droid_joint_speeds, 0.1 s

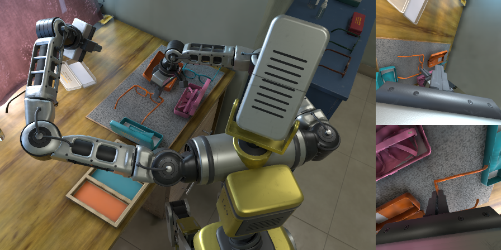R joints 99 -10 -102 59 -70 69 22, 473 158 52, 3 26 -97, -70 70 17, 3. L joints 128 73 -103 86 -58 74 -119, 500 352 269, 50 -50 -71, 50 -50 71, 0. Torso joints 235. Base. Camera -368 340 961, 58 -22 -78, -24 -97 10

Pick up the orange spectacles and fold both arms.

[0.06, 0.00, 0.04, 0.00, 0.03, 0.06, 0.00, 1.00, 0.00, 0.00, 0.00, 0.00, 0.00, 0.00, 0.00, 1.00, 0.001, 0.000, 0.000, 0.00]
